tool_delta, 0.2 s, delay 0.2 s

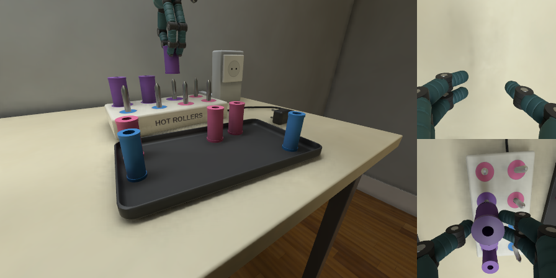R -92 -23 492, 1 100 -1, 54 -1 -84, 30, tips 0 -24 145, 12 23 147, -12 24 147. L -421 -6 62, 2 100 1, -54 0 84, 46, tips 0 32 146, 12 -31 147, -12 -31 147. Base. Head -33 24. Camera 943, 0 41 91, 100 0 0

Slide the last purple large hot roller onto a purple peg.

R500499507501500500485t500507498i500494498m500493498 L500500500500500500501t500500500i500500500m500500500 B500500500
